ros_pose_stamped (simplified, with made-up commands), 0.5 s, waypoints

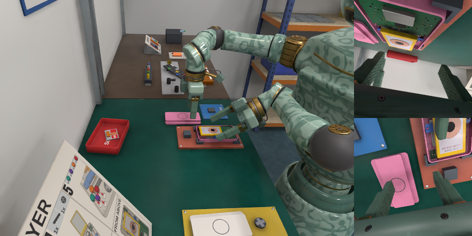R 530 -253 870, 0 1 -100, 32 95 1, 67. L 496 -133 867, 80 -27 -54, 32 95 0, 94. Base. Camera 890 416 1338, -34 -76 -56, -92 39 4
right_pose: {position: {x: 0.5297, y: -0.2532, z: 0.8702}, orientation: {x: -0.160, y: -0.987, z: -0.004, w: 0.000}}
right_gripper: {position: 0.0672}
left_pose: {position: {x: 0.4955, y: -0.1329, z: 0.8674}, orientation: {x: 0.143, y: 0.865, z: -0.079, w: 0.474}}
left_gripper: {position: 0.0937}
base: {forward: 0.0000, left: 0.0000, turn_left: 0.000}

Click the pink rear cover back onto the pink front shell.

right_pose: {position: {x: 0.5405, y: -0.3020, z: 0.8453}, orientation: {x: -0.160, y: -0.987, z: -0.001, w: -0.002}}
left_pose: {position: {x: 0.5567, y: -0.0318, z: 0.8950}, orientation: {x: 0.149, y: 0.902, z: -0.069, w: 0.400}}
base: {forward: -0.0001, left: -0.0001, turn_left: -0.001}
